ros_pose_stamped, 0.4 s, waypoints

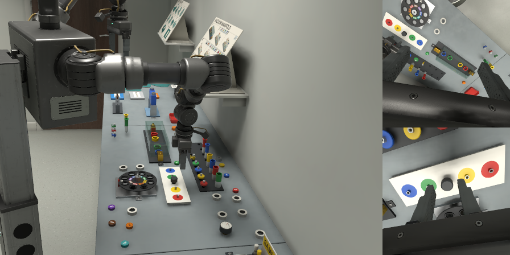R 466 -194 107, 0 0 -100, -46 -89 0, 36. L 312 53 504, 0 0 -100, 0 100 0, 110. Base. Camera -285 -1252 808, 55 74 -39, 82 -57 7
right_pose: {position: {x: 0.4662, y: -0.1942, z: 0.1072}, orientation: {x: -0.972, y: 0.234, z: 0.000, w: 0.001}}
right_gripper: {position: 0.0362}
left_pose: {position: {x: 0.3121, y: 0.0533, z: 0.5035}, orientation: {x: 0.000, y: -1.000, z: 0.001, w: 0.000}}
left_gripper: {position: 0.1100}
base: {forward: 0.0000, left: 0.0000, turn_left: 0.000}

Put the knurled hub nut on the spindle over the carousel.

right_pose: {position: {x: 0.4659, y: -0.1944, z: 0.1073}, orientation: {x: -0.972, y: 0.234, z: -0.001, w: 0.001}}
left_pose: {position: {x: 0.3122, y: 0.0531, z: 0.5034}, orientation: {x: 0.000, y: -1.000, z: 0.000, w: 0.000}}
base: {forward: 0.0000, left: 0.0000, turn_left: 0.187}
